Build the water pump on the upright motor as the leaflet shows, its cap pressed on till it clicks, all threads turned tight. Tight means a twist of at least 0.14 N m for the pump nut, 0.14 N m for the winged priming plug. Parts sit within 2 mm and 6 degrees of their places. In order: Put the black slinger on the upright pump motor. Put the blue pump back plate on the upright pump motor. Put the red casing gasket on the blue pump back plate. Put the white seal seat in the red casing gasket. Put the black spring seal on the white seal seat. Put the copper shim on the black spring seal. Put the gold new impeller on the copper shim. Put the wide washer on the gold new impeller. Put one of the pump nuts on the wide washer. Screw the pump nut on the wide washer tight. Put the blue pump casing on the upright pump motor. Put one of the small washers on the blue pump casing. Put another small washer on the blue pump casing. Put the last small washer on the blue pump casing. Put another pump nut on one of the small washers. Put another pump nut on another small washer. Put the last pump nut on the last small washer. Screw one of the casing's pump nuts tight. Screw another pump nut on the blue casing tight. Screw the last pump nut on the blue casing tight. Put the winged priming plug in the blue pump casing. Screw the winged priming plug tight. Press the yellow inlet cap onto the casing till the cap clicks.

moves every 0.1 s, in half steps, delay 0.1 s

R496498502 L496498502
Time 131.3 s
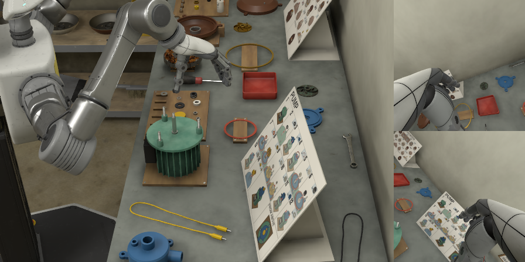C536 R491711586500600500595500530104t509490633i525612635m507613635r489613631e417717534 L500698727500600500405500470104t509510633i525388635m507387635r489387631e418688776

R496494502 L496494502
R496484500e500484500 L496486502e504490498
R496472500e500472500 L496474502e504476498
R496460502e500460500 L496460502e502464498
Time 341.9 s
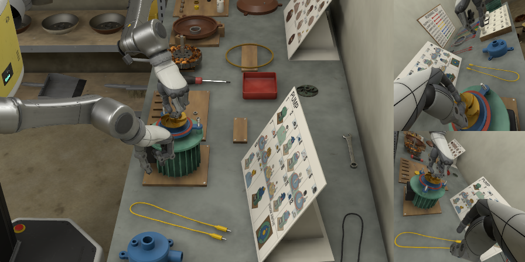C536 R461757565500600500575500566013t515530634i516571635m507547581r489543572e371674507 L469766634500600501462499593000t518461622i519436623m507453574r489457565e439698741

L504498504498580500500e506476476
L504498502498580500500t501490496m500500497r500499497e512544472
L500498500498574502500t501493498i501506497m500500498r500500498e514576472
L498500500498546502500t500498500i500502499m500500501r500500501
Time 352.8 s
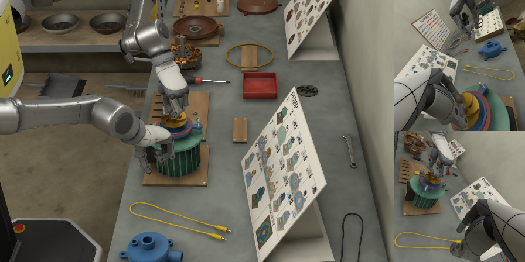C536 R461757564500600500575500566013t515530634i516571635m507547581r489543572e371674507 L469767634500600502471498596000t518461622i519438623m507453573r489456565e439703742

L504498504498590500500t501490496i501508497m500500497e510514470
L502498502498592500500t501490496m500499497r500499498e511558458
L500500502498584502500t501493498i501505499m500500499
L500500502498548502500t500498500i500501500m500500501r500500501
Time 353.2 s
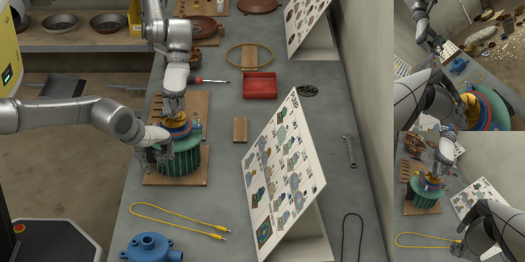C536 R461757564500600500575500566013t515530634i516571635m507547581r489543572e371675507 L469766634501600500527499596000t518461622i519438623m507453570r489455562e441708734

L500500502500502502500t500501500i500499500m500501502
L498502504502452500500
L498502504502418500500t500502500i500498500m500500501
L496500504498406500500t500502500e485496548
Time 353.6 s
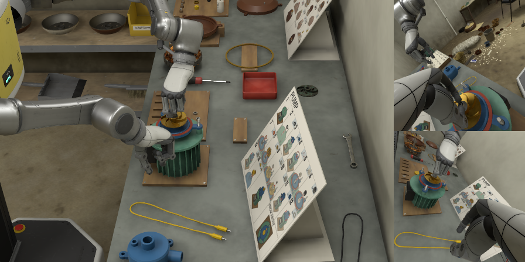C536 R462757564500600500575500566013t515530634i516571635m507547581r489543572e371675507 L470767634500600502509498600001t518462622i519436623m507454572r489455564e440706738

L494500502496408500500t499503500i499497500e485556536
L494500500498406498500e486594516
L496500500498394498500
L498498500498384498500
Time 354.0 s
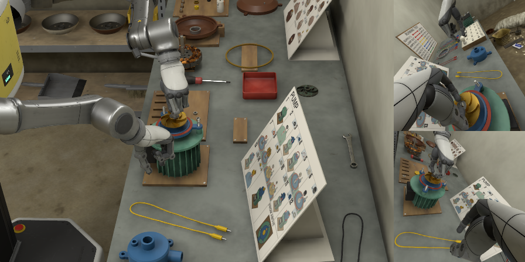C536 R462757565500600500575500566013t515530634i516571635m507547581r489543572e371675507 L469767634499600501451499587005t517465622i518433623m507453572r489455564e438719742

L496498498498380498500t500501500m500500504r500501503
L496498498500380498500t500499500i500501501m500500508r500501508
L496498498502380498500t500498499i500501500r500501507e516524390
L496498500504394498500t500499500i500499501e516494400
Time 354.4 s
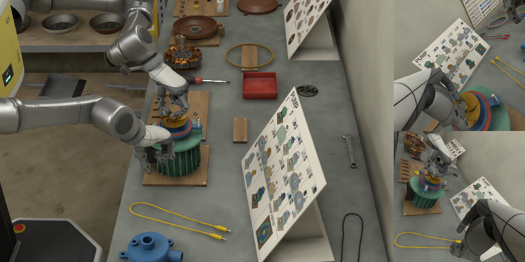C536 R461757564500600500575500566013t515530634i516571635m507547581r489543572e371675507 L469767634499600498402499520005t517465622i518433623m507454578r489457569e440727726

L496498500504438498500i500501500e513476436
L498496502t500497499i500504499m500499500r500500499
Lt500499500i500502500m500499501r500500501
L498498504t500501500
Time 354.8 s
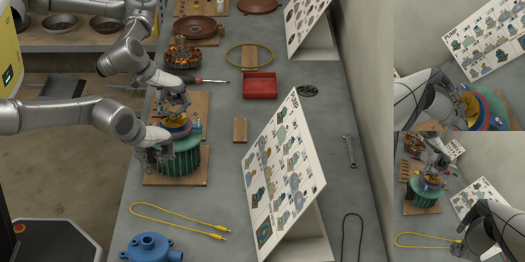C536 R462757564500600500575500566013t515530634i516571635m507547581r489543572e371675507 L469767633500600500402500482003t517463622i519435623m507453579r489457571e441724718

Lt500501501r500500501
hold
hold
L498500502
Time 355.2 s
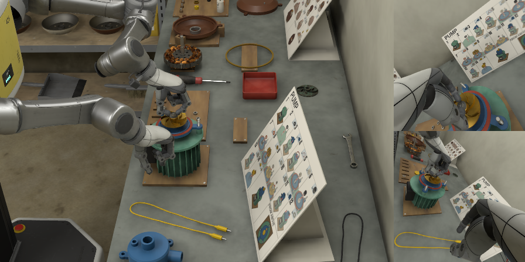C536 R462757564500600500575500566013t515530634i516571635m507547581r489543572e371675507 L469767633500600500402500482004t517464622i518435624m507453580r489457572e442724718

hold
hold
hold
L496498502500504500500t500497500i500503500
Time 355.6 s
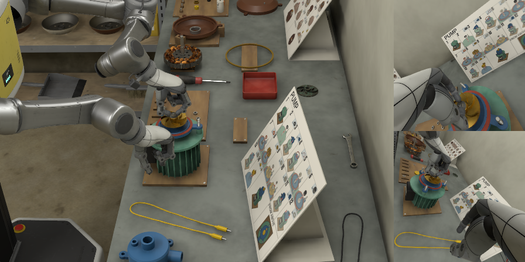C536 R461757564500600500575500566013t515530634i516571635m507547581r489543572e371675507 L469767633500600500402500482004t517464622i518435624m507453580r489457572e442724718

L496498502500510500500t500499500i500501500
Lt500496499i500504499m500500499r500500499
L498498502500512500500t500494498i501507497m500500496r500500497
L498498502500550500500t501491496i502510495r500500497
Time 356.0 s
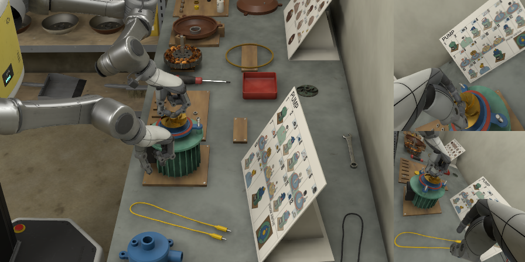C536 R462757564500600500575500566013t515530634i516571635m507547581r489543572e371675507 L469767633500600500401500489000t518461622i519436624m507453579r489457571e441724720

L498498502500592500500t501492497m500500497r500500497
L498500506498614500500t501490497i502509496m500500497r500500497e486474600
L498500506498618500500t501490497m500500497r500500497
L498500506498616500500t501490497i501508497m500500497r500500497
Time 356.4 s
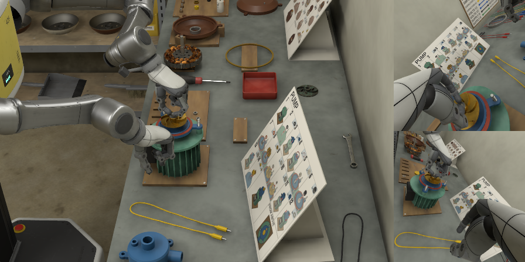C536 R461757565500600500575500566013t515530634i516571635m507547581r489543572e371675507 L469767633500600501419499559000t518460622i519437623m507453574r489457567e439718737

L500500504498614502500t501491497m500500497r500500497e493442544
L502500504498606502500t501490496m500500497r500499497e502422514
L504500504498596500500
L504500504498592500500t501490496m500500497r500499498
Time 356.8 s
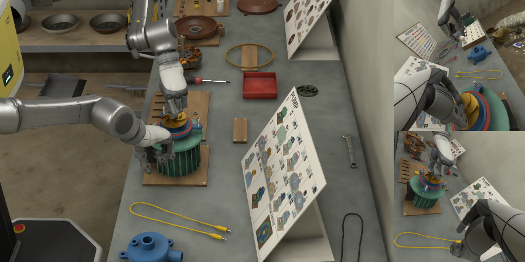C536 R461757564500600500575500566013t515530634i516571635m507547581r489543572e371676507 L469767634501600501492499600000t518461622i519438623m507453571r489456563e439705741

L504500502498594500500e513526452
L504500500498594502500t501492497i501506498
L502500500498562502500t500497499i500502499m500500501
L502500500500518502500t500500499i500499500m500500502r500500501
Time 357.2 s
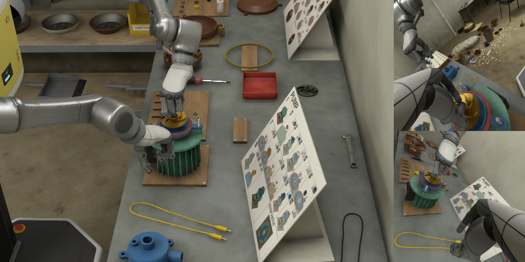C536 R462757565500600500575500566013t515530634i516571635m507547581r489543572e371675507 L469767634501600499542500591000t518461622i519438623m507453569r489455562e441710732

L500500502502466500500t500501500
L500502504502426500500i500498501
L496500504500408500500t500501500
L492498502498406500500t499503500i499497500e487518540
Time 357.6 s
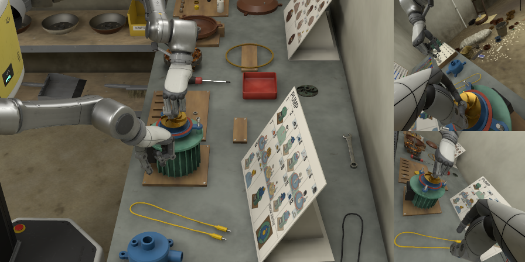C536 R461757565500600500575500566013t515530634i516571635m507547581r489543572e371675507 L470767634500600501493499600003t517463622i519435623m507452571r489455563e440706739

L492498500498406498500t499503500i499497500e486574524
L496500500498398498500e490590502
L498500500498388498500t500502500i500499500m500501504r500501504
L498498500498382498500t500501500m500500506r500501506
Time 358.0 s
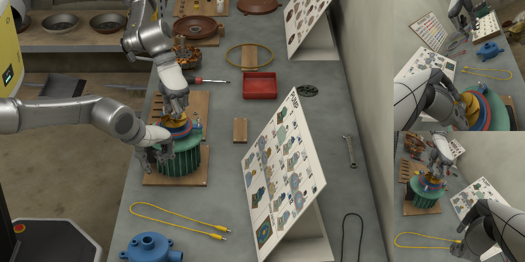C536 R462757565500600500575500566013t515530634i516571635m507547581r489543572e371675507 L469767634499600501434499575007t517466622i518432623m507453572r489456564e438720741

L496498500500378498500t500498500i500501500m499500509r500501508
L496498500500378498500t500498500r500500505
L498498500502386496500t500495499i500504499m500500502r500500501e514516392
L498498500504426496500t500498500i500502500m500500501r500500501e513488426
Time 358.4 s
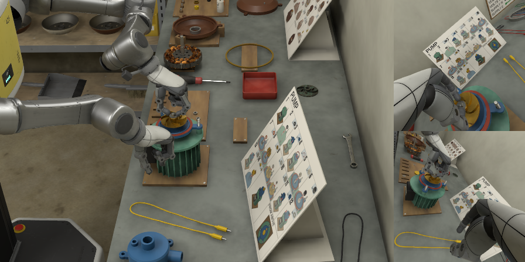C536 R461757564500600500575500566013t515530634i516571635m507547581r489543572e371675507 L469767633499600498400499499004t517464622i518433623m507453580r489456571e440728723

Lt501495500i501504500e509474468
Lt500499500i500500501r500500501
L498496504500506500500t500496499i500504499m500500499r500500499
L498498502500544500500t500493497i501507496m500500496r500500497
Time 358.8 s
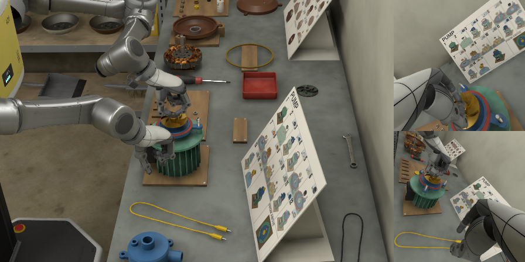C536 R461757565500600500575500566013t515530634i516571635m507547581r489543572e371675507 L469767633500600500401500488001t518461622i519435624m507453580r489457571e441724720

L498500502500588500500t501492497i502509495r500500497e493476580
L498500506500612500500t501491497i502509496m500500496r500500497
L498500506500618500500t501491497m500500497r500500497
L500500506498618500500t501491497m500500497r500500497
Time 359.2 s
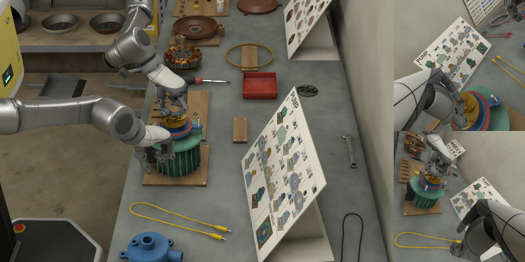C536 R461757565500600500575500566013t515530634i516571635m507547581r489543572e371675507 L469767633500600501424499565000t518460622i520437622m507453574r489457567e439719737

L500500504498616502500t501491497i501508497m500500497r500500497
L502500504498608500500
L504500504498600500500t501491497m500500497r500499497
L504500504498596500500
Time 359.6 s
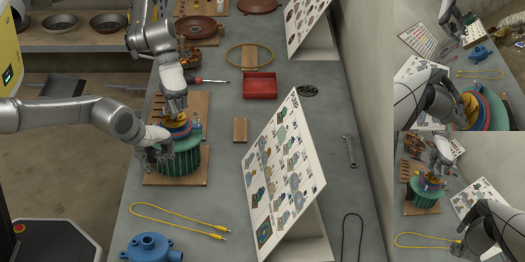C536 R461757564500600500575500566013t515530634i516571635m507547581r489543572e371675507 L469767634501600501483499599000t518461622i520437623m507453571r489456564e439707742

L504500502498598502500t501491496m500499497r500499497
L502498500498596502500t501493497i501505498
L502498500498562502500t500497499i500502499m500500501r500500501
L500498498500516500500t500501500i500499500
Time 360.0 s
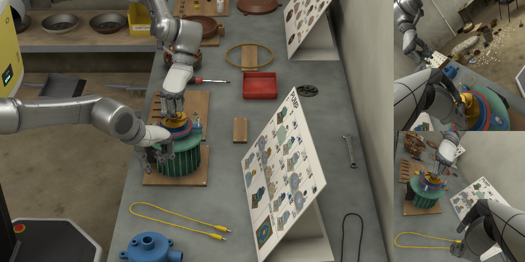C536 R462757565500600500575500566013t515530634i516571635m507547581r489543572e371675507 L469767634500600500542500591000t518461622i520437622m507452569r489455562e441709732

L500500500502462500500
L500500502502422500500t500501500i500498501
L496500504500406500500t500501500i500498500
L492498502496406498500t500502500i500497500e485524544
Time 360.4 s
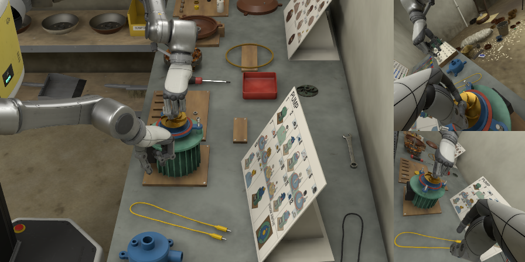C536 R461757564500600500575500566013t515530634i516571635m507547581r489543572e371675507 L470767634500600502499498600002t517463622i520435623m507453571r489455563e440705739

L492498502496406498500t499502500i499498500e484582528
L496500502498398498500e490594500
L498498500498394498500t500502500m500500504r500501503
L498498498498428496500m500500505r500501505
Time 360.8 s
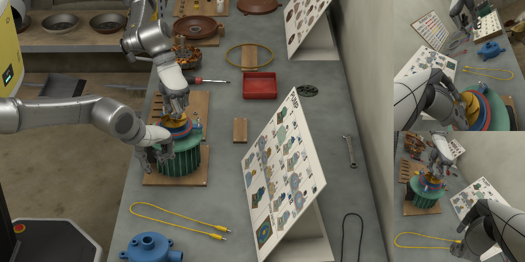C536 R462757565500600500575500566013t515530634i516571635m507547581r489543572e371675507 L469767634499600500433499575005t517465622i519433623m507453571r489456564e438720741

Li500500501m500500506r500501506
L496498502500494498500m500500505
Lr500500503
L498498502500500500500i499500500m500500502
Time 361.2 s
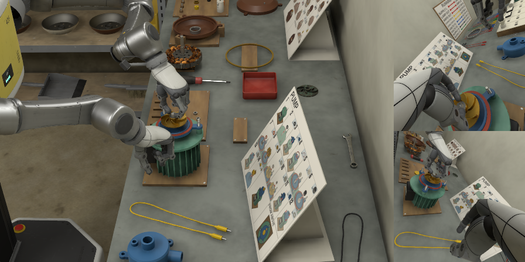C536 R462757564500600500575500566013t515530634i516571635m507547581r489543572e371675507 L469767634501600500424501565006t517466622i519433624m507453578r489457570e438722739

Lm500500502
L498498500500494500500
L498498502500452500500
L498498502500408500500t500499500i500502500e513524432
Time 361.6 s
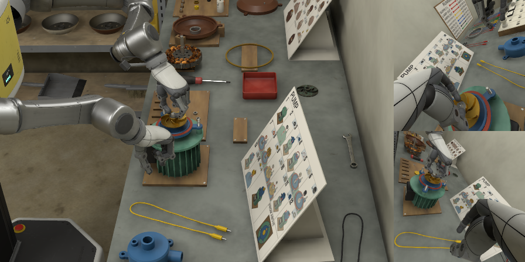C536 R461757564500600500575500566013t515530634i516571635m507547581r489543572e371675507 L469767634500600500416500555006t517466622i518433624m507454580r489457571e438724737

L496498500500386500500t500498499i500503499
L496498498502390498500t500495499i501505498m500500498r500500498e514510396
L496498500502430498500t500498500i500502500m500499500r500500501e511490432
Lt501497501i500499501r500500501e508478476
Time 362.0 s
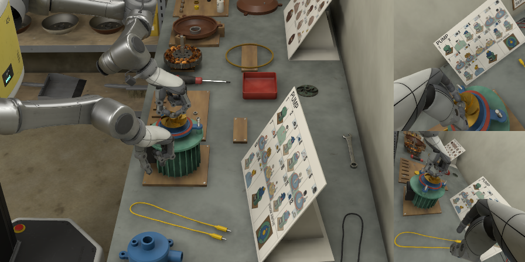C536 R462757564500600500575500566013t515530634i516571635m507547581r489543572e371675507 L469767633500600499401500487002t518463622i519435623m507453579r489457571e441726720

Lt501497501
L498498504502508500500t500499500i500502499
L498498502502548500500t500496498i501508497m500500498r500500498
L500500502500592500500t501493497i502511496m500500496r500500497e493472582
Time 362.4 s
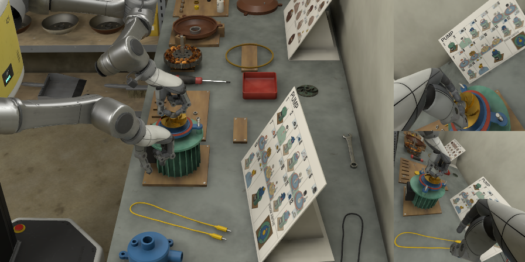C536 R462757564500600500575500566013t515530634i516571635m507547581r489543572e371675507 L469767633500600501400500509000t518461622i519436623m507453579r489457570e441723723

L498500504500616500500t501492497i502510496r500500497
L498498506498620500500t500491497m500500497r500500497
L498498506498618502500t501491497m500500497r500500497
L500498504498614502500t501491497m500500497r500500497
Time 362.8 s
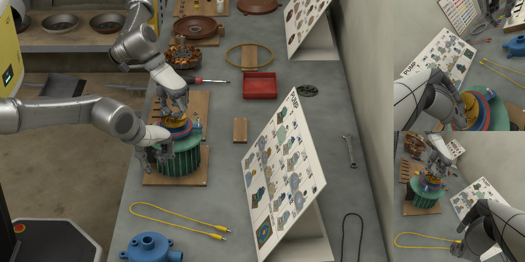C536 R461757565500600500575500566013t515530634i516571635m507547581r489543572e371675507 L469767633500600502434499575000t518461622i519437623m507453575r489457567e439715740

L502498504496606500500t501491497m500500497r500500497
L502498504496598500500t501491497i501507497m500500497r500499497
L504500504498596500500
L504498502500598500500t501491496m500500497r500499497e515518446
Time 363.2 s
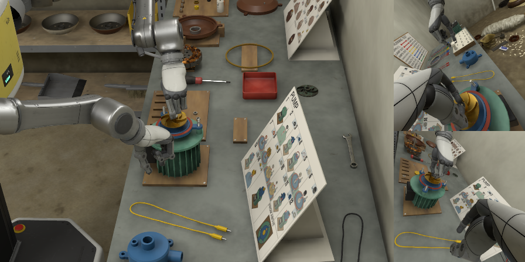C536 R461757564500600500575500566013t515530634i516571635m507547581r489543572e371675507 L469767634501600501502499600000t518461622i519438623m507453571r489456563e440706740

L502498500498592502500t501493497i501505498r500500498
L500498500498558502500t500498499i500502499m500500501r500500501
L500498500498514502500t500501500i500499500
L500498500500462500500
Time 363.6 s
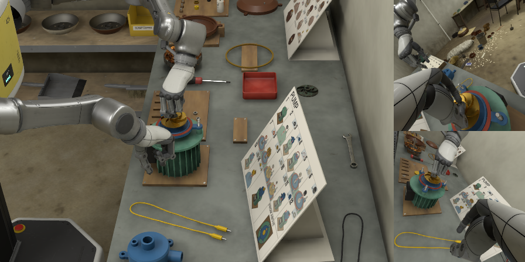C536 R462757564500600500575500566013t515530634i516571635m507547581r489543572e371675507 L470767634500600500539500592001t518462622i520437622m507453571r489456563e441711732

L500500502502422500500t500501500i500499500
L496500504500406500500t500501500i500498500
L492500502498404500500t499503500i499497500e485536540
L492498500498402498500i499497500e484586522
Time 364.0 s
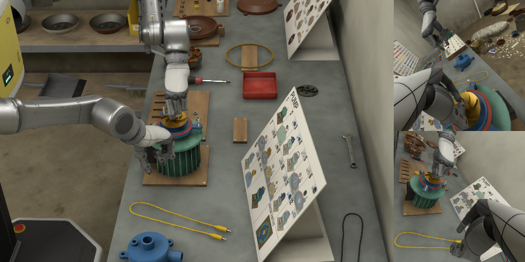C536 R461757564500600500575500566013t515530634i516571635m507547581r489543572e371675507 L469767634499600501482498598004t517464622i519435623m507453571r489456563e439710742

L496500500498394498500m500500501r500501501e490590496
L498498500498386496500t500501500i500499501m500501505r500501504
L498498500498380496500t500501500i500500501m500500506r500501506
L498498498500380498500t500499500m500500507r500500507
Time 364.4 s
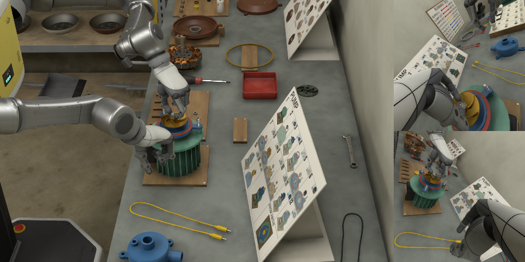C536 R461757564500600500575500566013t515530634i516571635m507547581r489543572e371675507 L469767634499600499411500546007t517466622i519433624m507453576r489457568e438725737

L496498498500380498500r500500504
L496498500502390498500t500495499i500504499m500500501r500500501e512514396
L496496500504432498500t500499500i500501500m500500501r500500501
L498496502504476498500t500496499i500504499m500500499r500500499
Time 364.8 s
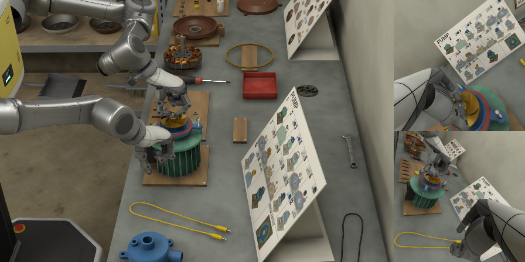C536 R462757564500600500575500566013t515530634i516571635m507547581r489543572e371675507 L469767633500600499401499487003t518463622i519434623m507453579r489457571e440729719

Lt500501500i500500501m500500501r500500501
hold
hold
Li500501500e502494496
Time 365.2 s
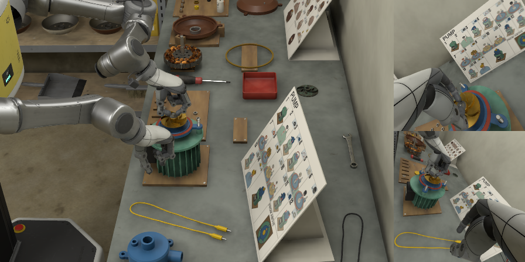C536 R461757565500600500575500566013t515530634i516571635m507547581r489543572e371675507 L469767634500600500401500485003t517463622i519434624m507453580r489457572e440729718

L498498500500496500500t500497501i500505500e504488496
L498498502500492500500e506482492
Lt501496500i500501499
L496498502500506500500t500498499i501504498r500500499e502488508
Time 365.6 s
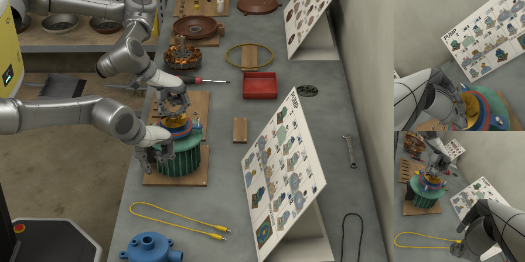C536 R462757564500600500575500566013t515530634i516571635m507547581r489543572e371675507 L469767633500600500402500482001t518461623i518436625m507453580r489457572e441726718

L496500504500548500500t500495497i501508496m500500497r500500497e501472548
L498500504500592500500t500493497i502511495
L498500506498614500500t500493497m500500496r500500497e484488604
L498498506498618500500t501491497i502510496m500500497r500500497
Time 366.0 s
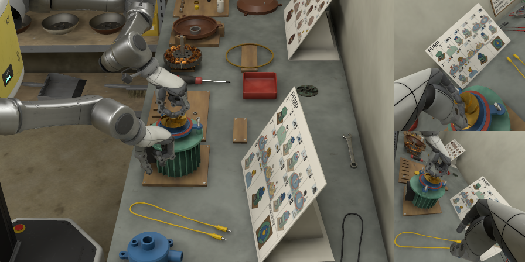C536 R461757564500600500575500566013t515530634i516571635m507547581r489543572e371675507 L469767633500600501406500535000t518461622i519438623m507453577r489457569e440721732

L498500504498620500500t501491497m500500497r500500497
L498500504498618500500t501491497m500500497r500500497
L500498504496610500500t500491497m500500497r500500497
L502500504498600502500
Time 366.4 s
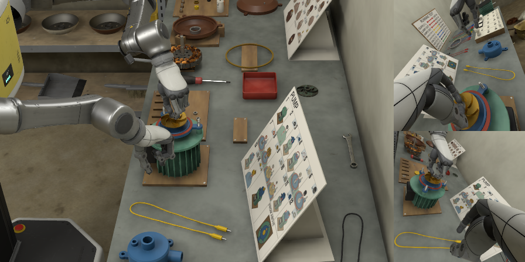C536 R461757564500600500575500566013t515530634i516571635m507547581r489543572e371675507 L469767634501600501464499593000t518461622i519438624m507453573r489457565e438712742

L502500504498596502500t501491497m500500497r500499497
L502498504498596500500
L500498502498590502500t501494498i501506498
L500498500498556502500t500498499i500502499m500500501r500501501
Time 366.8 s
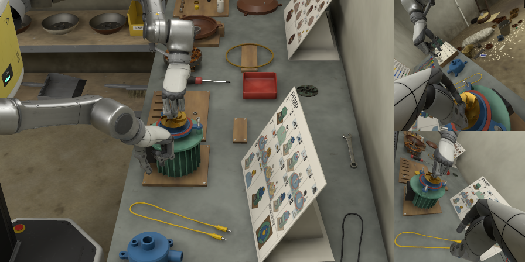C536 R461757564500600500575500566013t515530634i516571635m507547581r489543572e371675507 L469767634501600500531499595000t518461622i519438624m507453570r489456562e441709735

L500500500498510502500t500501500i500499500m500500502r500501502
L500500504500458500500
L498500504502422500500t500501500i500499500
L496500504500408500500t500501500i500499500e487492546
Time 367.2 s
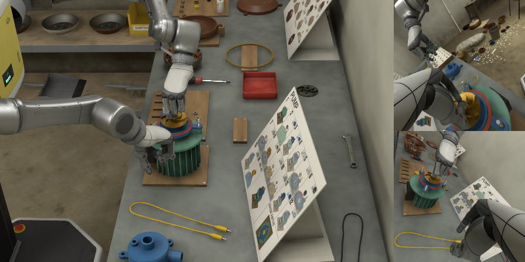C536 R461757565500600500575500566013t515530634i516571635m507547581r489543572e371675507 L470767634500600501511499599002t518462622i519436624m507453572r489457564e440707738

L494500502498406498500t499504500i499497500e485560532
L496500502498402498500e484592518
L498500502498392498500t500502500i500497500
L498498500498384498500i500499500
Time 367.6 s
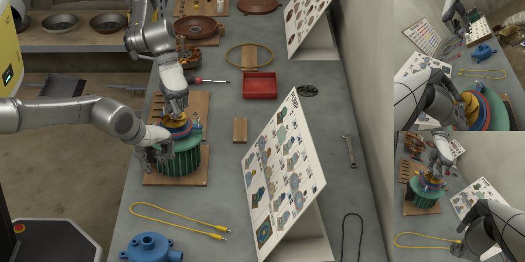C536 R462757565500600500575500566013t515530634i516571635m507547581r489543572e371675507 L469767634499600501443499582006t517466622i519433624m507453572r489457564e438720742

L496498498500382498500i500499500
L498498498500380498500t500498500i499502500m499500508r500500507
L498498498502380498500i500503499
L496498500502392498500t500495499i500506498m500500503r500499503e516496396
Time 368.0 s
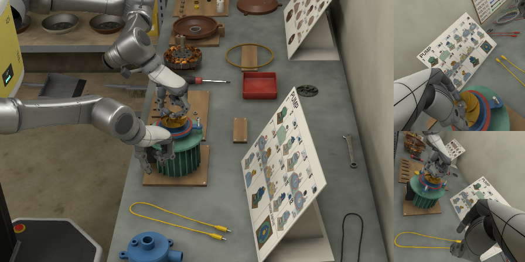C536 R461757564500600500575500566013t515530634i516571635m507547581r489543572e371675507 L469767634499600499400499510005t517464622i518434624m507453578r489457569e439729726

L496496500504434496500t500498500i500502500m500499502r500500502e515470438
L498496502504478496500t501496501i500499501e510468478
Lt500499500i500501500m500500502
L498498504502512500500t500496498i501505497m500500499r500499498e504480508
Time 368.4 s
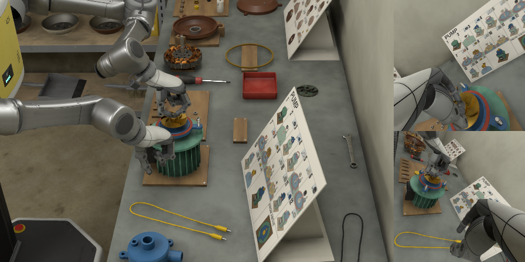C536 R462757564500600500575500566013t515530634i516571635m507547581r489543572e371675507 L469767633501600500402500481001t518461623i519434624m507453579r490457571e441724718

L498500502500552500500t500493497i501509496m500500496r500500497e501470550
L498498502500594500500t500493497r500500497e491480588
L498498506500616500500t500494498i501506498m500500497r500500497
L498500506500620500500t500492497i501506498m500500497r500500497
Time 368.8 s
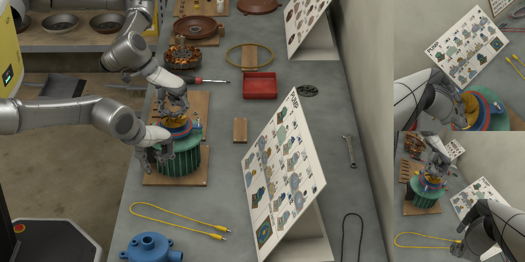C536 R461757564500600500575500566013t515530634i516571635m507547581r489543572e371675507 L469767633500600501407500537000t518461622i519437622m507453575r490457568e440719732

L500500506498620502500t500492497i501507498m500500497r500500497
L500500504498618502500t500492497m500500497r500500497
L500500504496608500500t500492497m500500497r500499497
L502500504498598500500
